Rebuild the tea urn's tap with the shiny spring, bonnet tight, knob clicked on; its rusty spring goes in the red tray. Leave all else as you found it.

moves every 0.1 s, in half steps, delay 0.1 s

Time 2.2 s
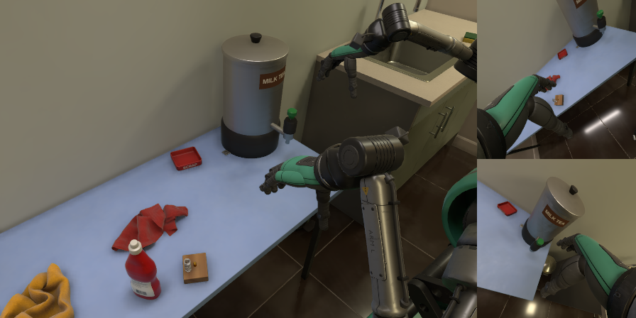C540 R570611464500600500439500579096t515488623i521606624m504606625r487607622l472604602e662592468 L533616360499600500561500420096t515512623i521394624m504394625r487393622l472396602e564628285

hold
B502503502
B507509506
B515519512
B522530519
B529539524
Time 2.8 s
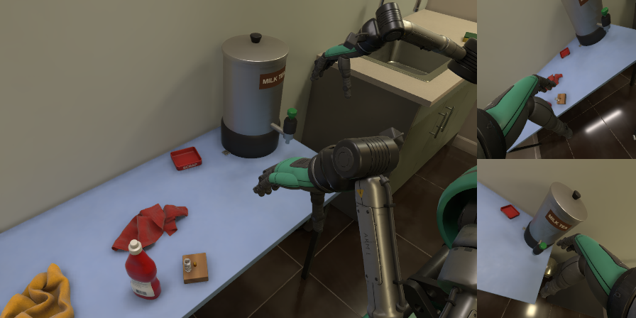C540 R560610462500600500437500578096t515488623i521606624m504606625r487607622l472604602e651592468 L526615356499600499563500422096t515512623i521394624m504394625r487393622l472396602e558628282

B534546529
B537551532
B539554534
B539554534
L500500498 B538553533
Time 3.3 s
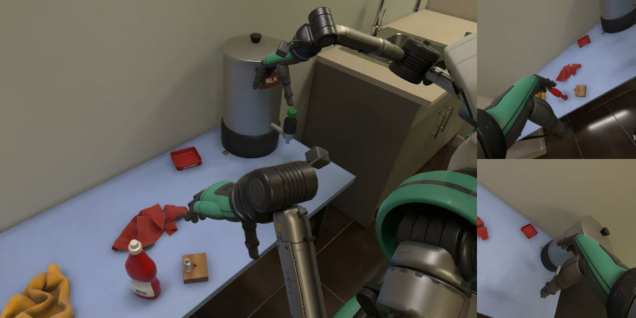C540 R516611448500600500429500570096t515488623i521606624m504606625r487607622l472604602e607592464 L494616339499600500571500430096t515512623i521394624m504394625r487393622l472396602e535628269

B536550531
B533544528
B527537524
B520528518
B513518511
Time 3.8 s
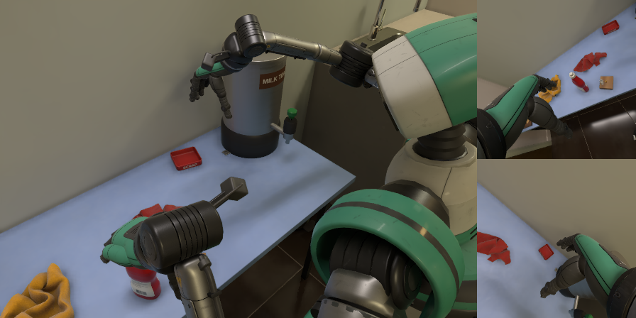C540 R482611432501600500423501563096t515488623i521606624m504606625r487607622l472604602e572592457 L470616322500600499577500436096t515512623i521394624m504394625r487393622l472396602e518628256

hold
hold
hold
hold
R498500498
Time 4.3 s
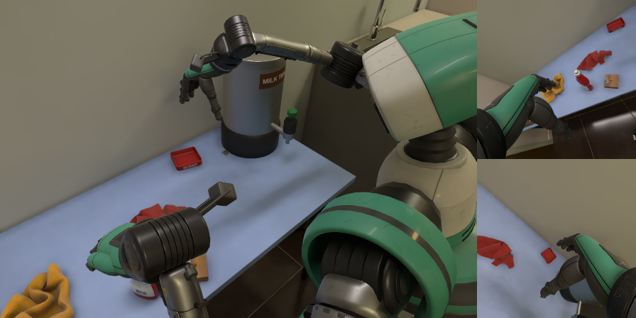C540 R481611431500600500422500563096t515488623i521606624m504606625r487607622l472604602e569592456 L470615321499600499578500437096t515512623i521394624m504394625r487393622l472396602e517628255

hold
hold
hold
hold
Ri499500500m500493500r500499500
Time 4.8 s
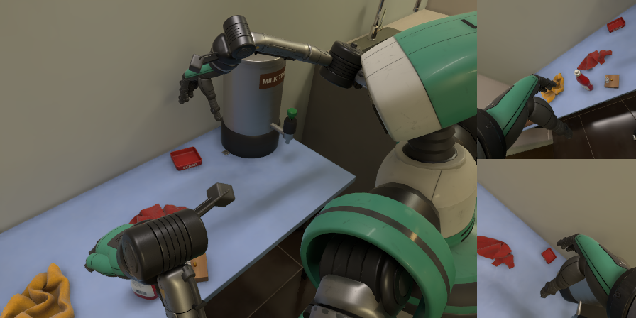C540 R480611431500600500422500563096t515488623i521606624m504606625r487607622l472604602e569592456 L469616321499600499578500437096t515512623i521394624m504394625r487393622l472396602e517628255

Ri497500500m500467494r500480501l501492504
Ri495500500m501444473r501448487l503463506
Ri495500500m502448456r502437457l507439486
Rm501471460r502457447l507445457
Rr502485459l505472453
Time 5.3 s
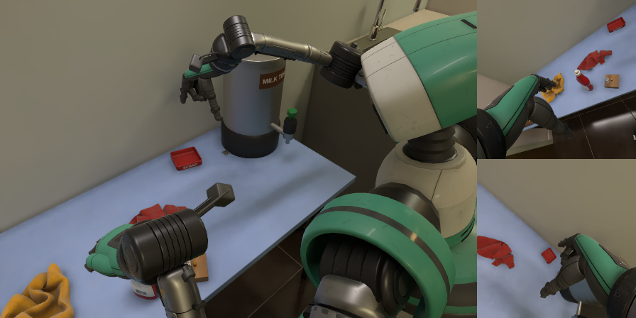C540 R480611431500600500422500563072t515488623i516605624m505545585r489541584l478543590e569592456 L469616321499600499578500437096t515512623i521394624m504394625r487393622l472396602e517628255

Rm501498492r501498486
Rm501499494r500500498l500500493
Rt500501500i500496501r500500497l500501497
R510502503500502500500t500506502i500488502m500500497
R523506511500504500500t500512501i500483501
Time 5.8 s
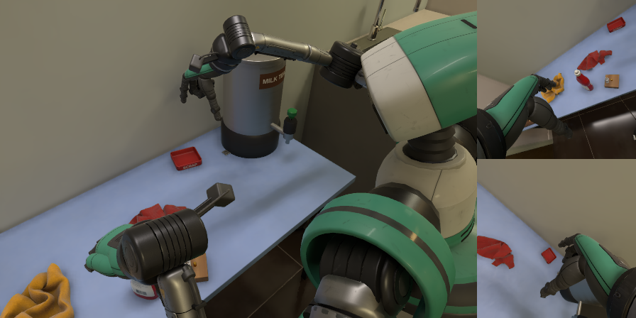C540 R480611431500600500422500563067t515489623i515601625m506543574r490540567l479539560e569592457 L469616321499600499578500437096t515512623i521394624m504394625r487393622l472396602e517628255

R547512524500510500500t500515501i500486501
R572518534500516500500i500489500
R590524545500520500500t500510500i500488500
R597526551500520500500t500512500i500490500e587500550
R597528557500522500500t500512500i500496500
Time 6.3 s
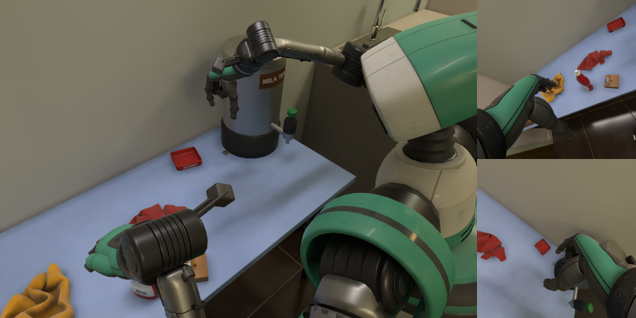C540 R498616440500600500431499572038t515508625i515579626m506543574r490540566l479539560e583595467 L469616321499600499578500437096t515512623i521394624m504394625r487393622l472396602e517628255

R597526561500522498500t499500500i500498500
R595528565498522498500t500510499i501485498m500500499r500500499l500500499
R594528567500522498500t500501500i500498500m500501500r499500500l501500500
R590528572500524498500t500504500m500500501r500500501
R588528574500524498500m500500501r500500501
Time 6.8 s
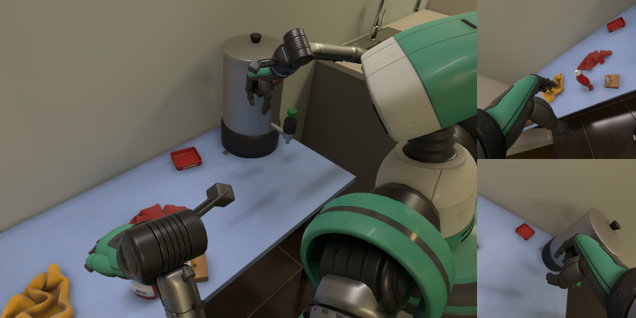C540 R521623457500600500446500584027t515517625i515573625m506544574r490540566l479539559e607598475 L469616321499600499578500437096t515512623i521394624m504394625r487393622l472396602e517628255

R584528576500522500500
R582528578500522500500
R576526578500522500500
R570524577500520498500
R553518561500516498500
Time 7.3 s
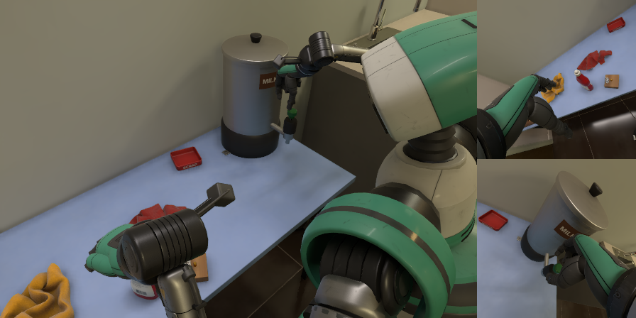C540 R540630476499600500463500593028t515517625i515576626m506544575r490540567l479539560e631602474 L469616321499600499578500437096t515512623i521394624m504394625r487393622l472396602e517628255

R538514544500512498500
R519506523
R508502510
hold
hold
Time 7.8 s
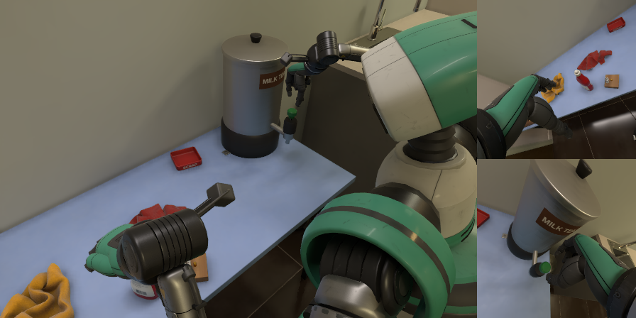C540 R546632482500600500468500595028t515517625i515576626m506544575r490540567l479539560e636602473 L469616321499600499578500437096t515512623i521394624m504394625r487393622l472396602e517628255

R500510500t500502500i500499500
R500522500
R502536500
R502542500
R502540500
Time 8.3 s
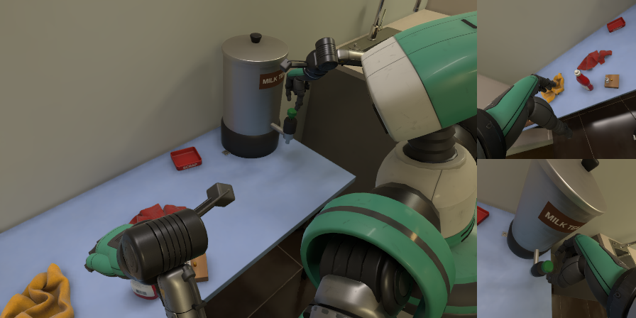C540 R546638482500600500468500595025t515519625i515575626m506543575r490540567l479539560e638603473 L469616321499600499578500437096t515512623i521394624m504394625r487393622l472396602e517628255

R502532500
R502522502
R502518502
hold
R500504500502500500500
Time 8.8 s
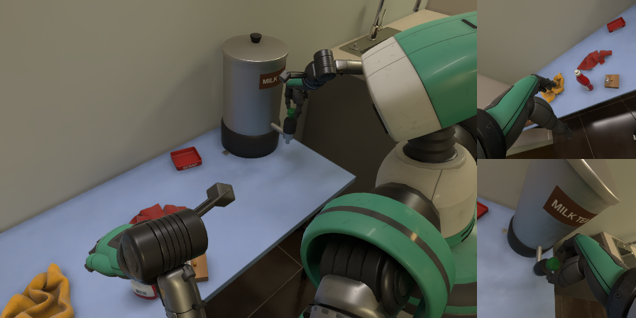C540 R546644483500600500468500595025t515519625i515575626m506543575r490540567l479539560e639605472 L469616321499600499578500437096t515512623i521394624m504394625r487393622l472396602e517628255

hold
hold
hold
R502498498t500505500i500495500
hold
R502496500t500505500i500494500
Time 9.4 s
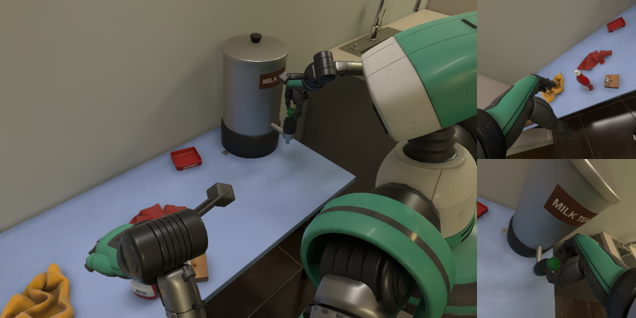C540 R546644482500600501468500595021t515522625i515572626m506543574r490540567l479539560e639605472 L469616321499600499578500437096t515512623i521394624m504394625r487393622l472396602e517628255

Rt500505500i500494500
Rt500505500i500494500
Rt500505500i500494500
Rt500504499i500496499r500500499
Rt501510497i501490497m500500498r500500497l500500498
Rt501517495i502484495m500500497
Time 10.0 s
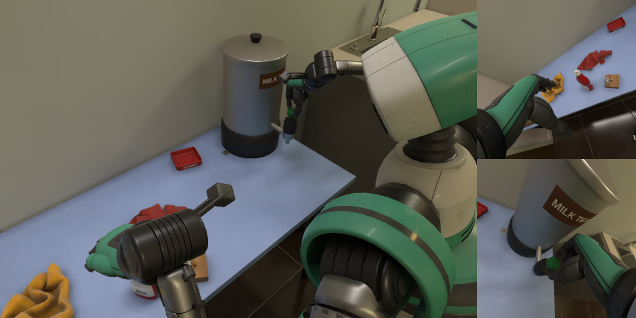C540 R546643483500600501468500595015t515525625i515567626m506543574r490540566l479539560e639605472 L469616321499600499578500437096t515512623i521394624m504394625r487393622l472396602e517628255

Rt501518495i502483495m500500497r500500497l500500497
Rt501518495i502482495m500500497r500500497
Rm500500497r500500497l501500498
Rm500500497r500500497l501501498
Rt503529490i505473489m500500497r500500497l501501498
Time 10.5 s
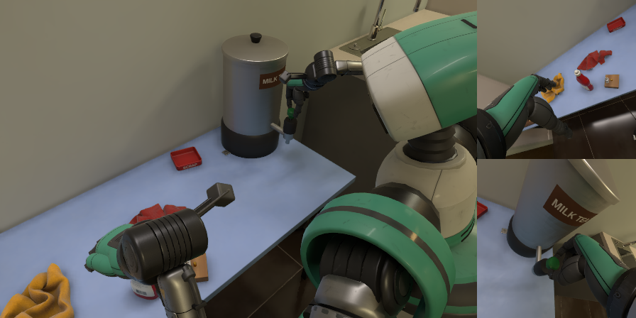C540 R546644483500600501468500595013t515526624i515566626m506544570r490540562l479539556e639605472 L469616321499600499578500437096t515512623i521394624m504394625r487393622l472396602e517628255

Rt505541481i508461480m500500497l500500498
Rt505542480i508460478m500500497r500501497l500500498
Rt505542480i507460478m500500497l500500498
Ri508459478m500500497l500501498
Rr500501498
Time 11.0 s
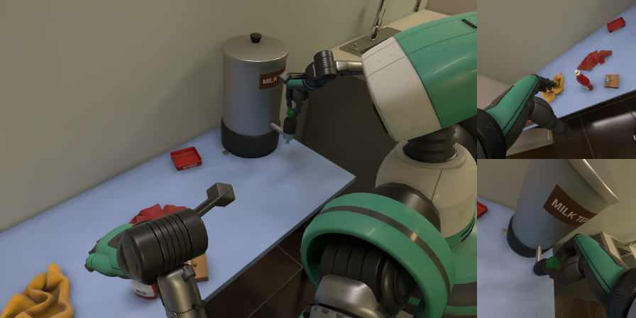C540 R546644483500600501468500595011t515528624i515565625m507544565r490541558l479540553e639605472 L469616321499600499578500437096t515512623i521394624m504394625r487393622l472396602e517628255

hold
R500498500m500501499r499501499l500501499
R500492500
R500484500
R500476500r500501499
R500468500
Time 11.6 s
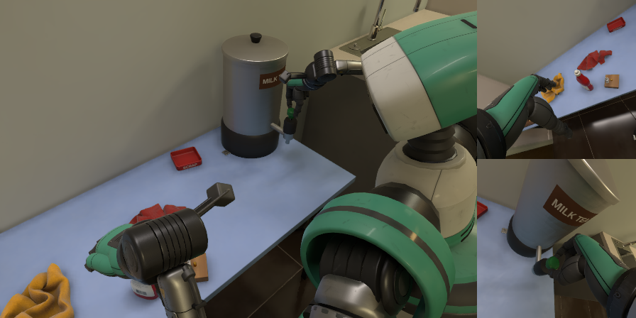C540 R546643483501600500468500595012t515528624i515565625m507545563r490542556l478542551e639604472 L469616321499600499578500437096t515512623i521394624m504394625r487393622l472396602e517628255

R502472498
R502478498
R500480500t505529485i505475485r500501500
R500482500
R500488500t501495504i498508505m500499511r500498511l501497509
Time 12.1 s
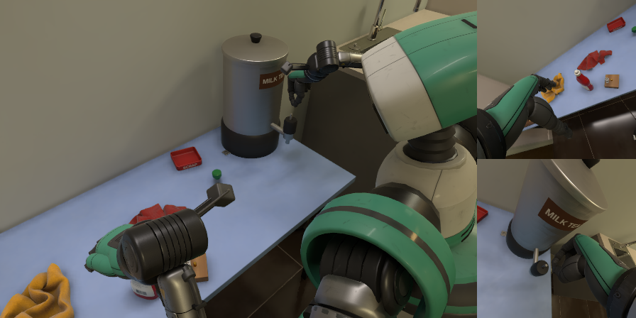C540 R546636483500600501468500595000t514542621i518550621m507545563r490543556l478542551e638603473 L469616321499600499578500437096t515512623i521394624m504394625r487393622l472396602e517628255

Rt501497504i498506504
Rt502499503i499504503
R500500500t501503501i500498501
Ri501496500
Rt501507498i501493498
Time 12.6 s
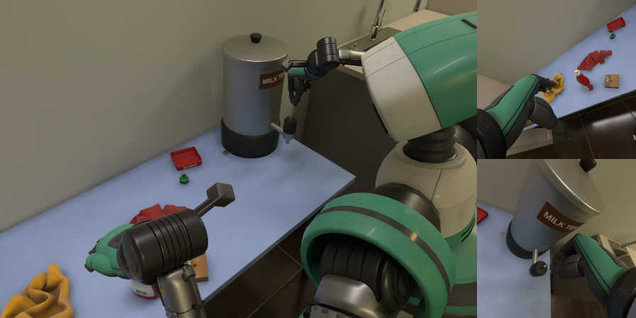C540 R546635483500600500468500595000t515541625i516555626m507544574r490541566l479539560e638603473 L469616321499600499578500437096t515512623i521394624m504394625r487393622l472396602e517628255

Rt502517493i503484493m500500499r500500498l500500499
R494500494500496500500t501508496i501492496r500500499
R483500487502492498500t500489500i499510500m499500500
R467502472504484494500t500473501i498524501m500500501r500500501
R450502458505476490500t500473501i499525501m500500501l500500501
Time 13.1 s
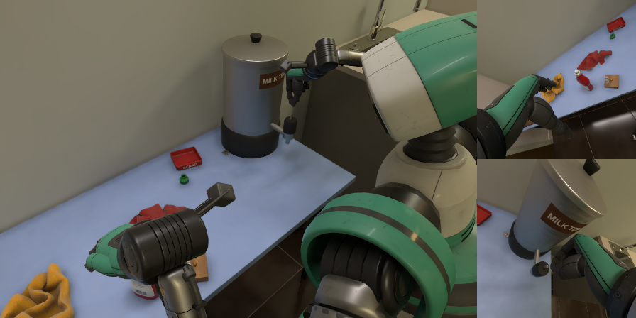C540 R543635480502600502463499593003t515534624i516561625m506544574r490541565l479539559e634603474 L469616321499600499578500437096t515512623i521394624m504394625r487393622l472396602e517628255

R441504451505472490500i499518500
R437504449507470490500
R429510446507470490500
R419516442507466490500t500499500
R413522444507466490500t500501500
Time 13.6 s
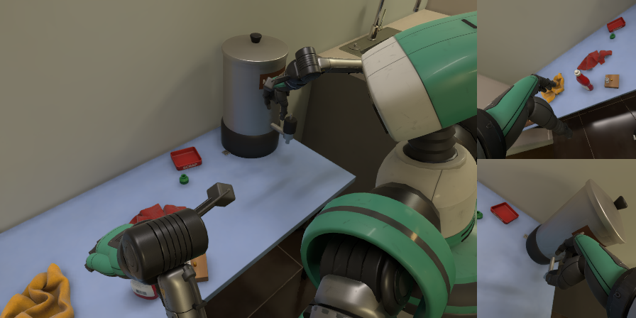C540 R527638467510599509440499580032t515514624i515579625m506544574r490541566l478539560e615605476 L469616321499600499578500437096t515512623i521394624m504394625r487393622l472396602e517628255

R413526452507466490500t500501500
R426526462507470490500
R441526473510476492500
R447528479516476493500
R443532481520474493500
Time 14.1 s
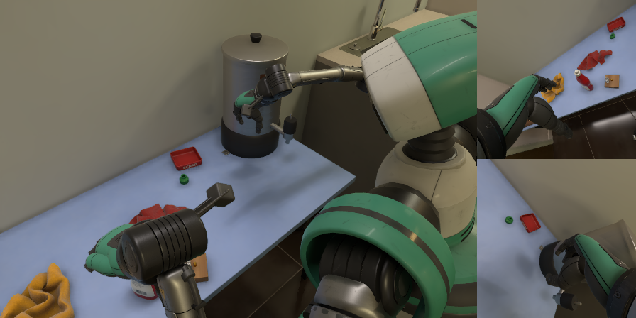C540 R509644458516596521422499563031t515515624i515579625m506544574r490541566l478539560e597607473 L469616321499600499578500437096t515512623i521394624m504394625r487393622l472396602e517628255

R443534483522472491500
R447534487520476491500
R443540487520476493500
R435546487520476493500
R425554486520474491500
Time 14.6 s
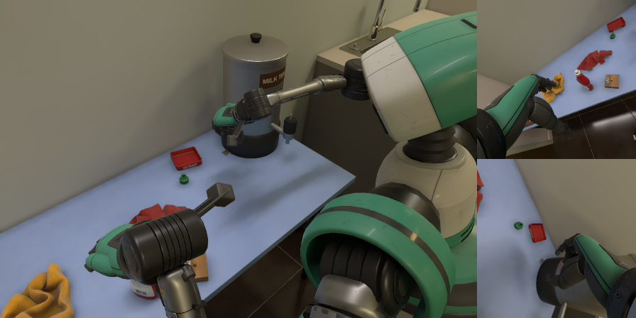C540 R495654455516590541410496544031t515515624i515579625m506544574r490541566l478539560e584608467 L469616321499600499578500437096t515512623i521394624m504394625r487393622l472396602e517628255

R421558486522472491500
R423556486522472491500
R429552488520474493500
R447538491516478495500
R466528494514482495500e475496479
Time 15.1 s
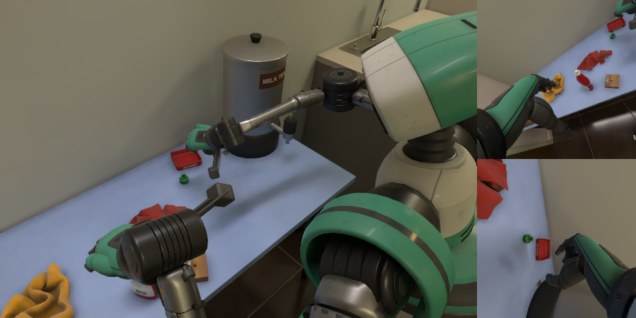C540 R477666453512580559403498522031t515515624i515579625m506544574r490541566l478539560e570612457 L469616321499600499578500437096t515512623i521394624m504394625r487393622l472396602e517628255

R478518497512482495500e481482487
R480516497512482495500e483486487
R472528499510486497500
R460544500508490498500
R454562506506492500500
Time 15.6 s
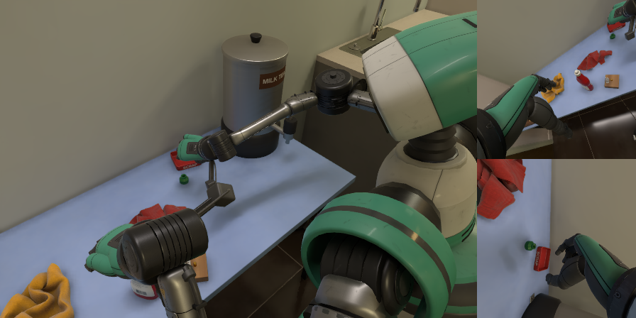C540 R469673453507573568400500510031t515515624i515579625m506544574r490541566l478539560e564611452 L469616321499600499578500437096t515512623i521394624m504394625r487393622l472396602e517628255

R454570510506492500500
R467562514506492502500
R478540509504494502500
R492518506
R498508500500498500500
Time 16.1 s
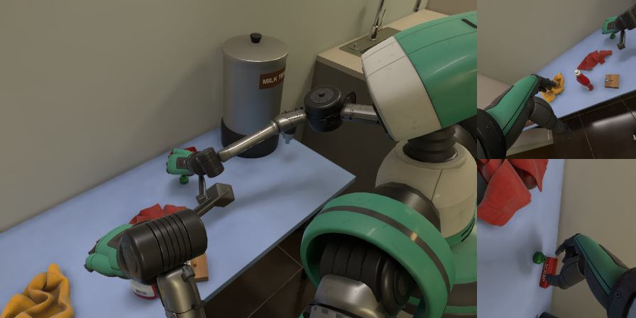C540 R462685455503571571400500505031t515515624i515579625m506544574r490541566l478539560e560618445 L469616321499600499578500437096t515512623i521394624m504394625r487393622l472396602e517628255

hold
hold
hold
R496512502t500501500i500499500
R492524504t501507499i501493499m500500499r500500499l501500499e489500485
R492536504t500502500i500498500m500500501r500499500l501500500e487506481
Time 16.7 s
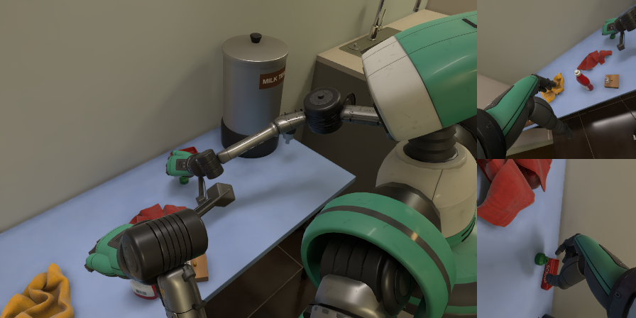C540 R461688455503571571400500504028t515517624i515577625m506544574r490541566l478539560e559619443 L469616321499600499578500437096t515512623i521394624m504394625r487393622l472396602e517628255

R494536504t500506499i500494499m499500500r500500499l500500499
R498534500t499498500i499502500m500500501r500500501l500501500
R500522500t500498500
R500512500i500503501
R500504500
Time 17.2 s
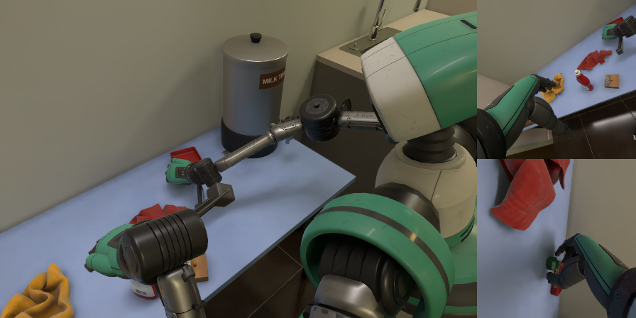C540 R460695456503571571400500504027t515518624i515576625m506544574r490540566l479540559e557622440 L469616321499600499578500437096t515512623i521394624m504394625r487393622l472396602e517628255

Rl500499500
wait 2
R500500502t500505501i500494500
R500502502
R500502502t500505500i500494500
Rt500506500i500494500
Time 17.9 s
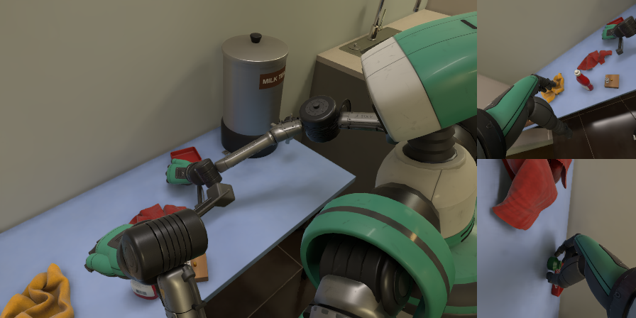C540 R460695456503571571400500504022t515521625i515572626m506544574r490540567l478539559e557622439 L469616321499600499578500437096t515512623i521394624m504394625r487393622l472396602e517628255

Rt501506500i500494500
Rt500505500i500493500
R500500500t500506500i500493500
Rt500506500i500493500
Rt501503499i501496499r500500499
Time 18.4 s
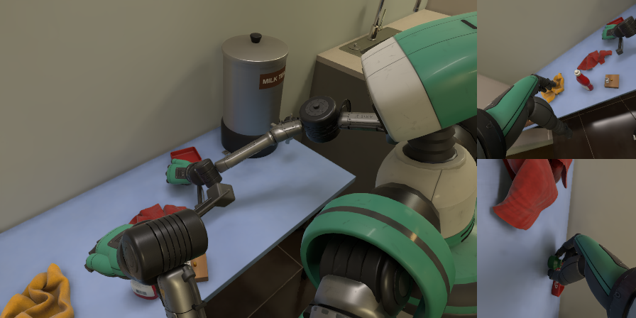C540 R460695456503571571400500504012t514527625i515565626m506544575r490540567l478539559e557622439 L469616321499600499578500437096t515512623i521394624m504394625r487393622l472396602e517628255

Rt501507498i501492497m500500498r500500498l501501499
Rt502511497i502488496m500500497r500500497l501500497
Rt501507498i501493498r500500497
Ri501495499m500500497r500500497l500500497
Rt500503499i500498499m500500499r500500499l500501500
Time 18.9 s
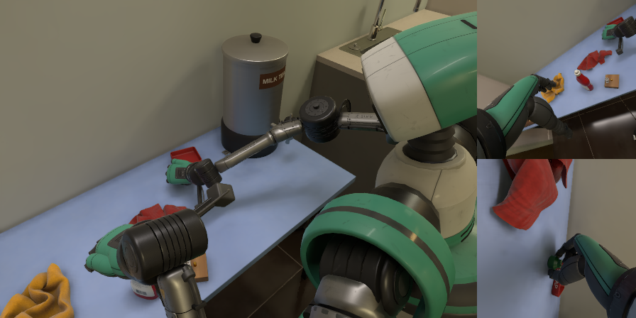C540 R460695456503571571400500504011t514527625i515563625m507544572r490540563l479539557e557622439 L469616321499600499578500437096t515512623i521394624m504394625r487393622l472396602e517628255

R500500500500502500500t500500501i500499500m500500501r500500502l500500501
Rt500499500i500501500r500500502e502508498
Rt500498500i500501500l500500501
R500500496t500498500i500502500m500500501l500500501
R499498490500498500500t500497500i500503500
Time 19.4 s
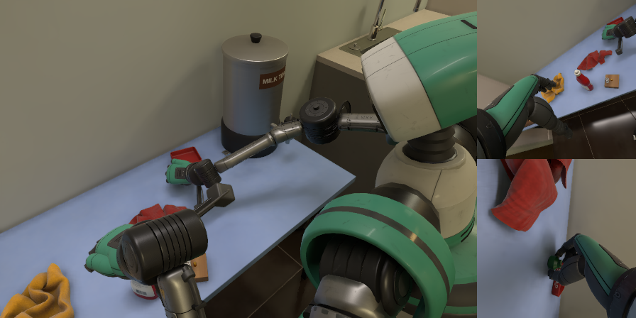C540 R460695456504571571400500505014t514525625i515565626m507544572r490540564l479539558e557623439 L469616321499600499578500437096t515512623i521394624m504394625r487393622l472396602e517628255

R499498486t501495500i500508500r500500501
Rt501497500i500509500m500500501l500500501
Ri500505500r500500501
Ri500501500
Rt500501500
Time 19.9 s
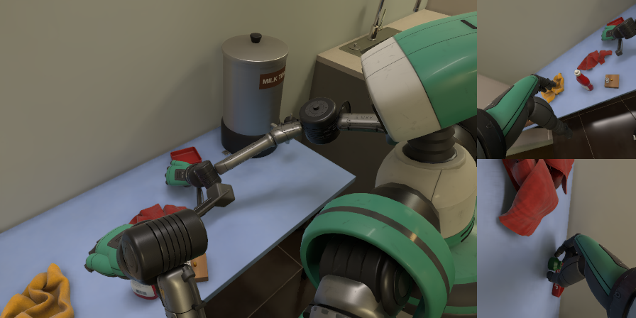C540 R460695454503571571400500504022t515521625i515573626m507544574r490540566l478539559e557623439 L469616321499600499578500437096t515512623i521394624m504394625r487393622l472396602e517628255

Rt500506500i500497500
Rt500507500i500494500l501500501
R500500498500498502500t500507500
Rt500506500i500494500
Rt500503499i500497499
Rt501507498i501493498m500500499r500500499l500500499
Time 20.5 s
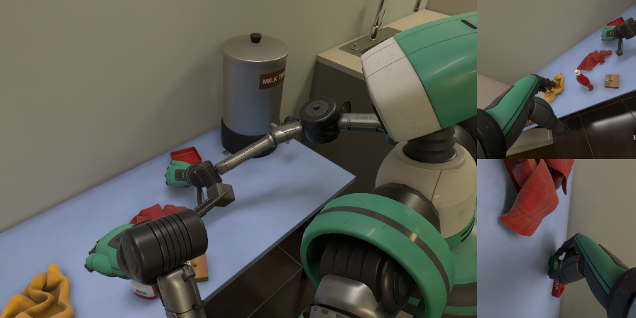C540 R460695454502571571400499503014t514527625i515568626m507544574r490540566l479539560e557623439 L469616321499600499578500437096t515512623i521394624m504394625r487393622l472396602e517628255

Rt502511497i502489497m500500497r500500497l500500497
Rl501500497
Ri501490498m500500497r500500497
Rm500500497r500500497l501501497
R502494498t502511497i501490497m500500497
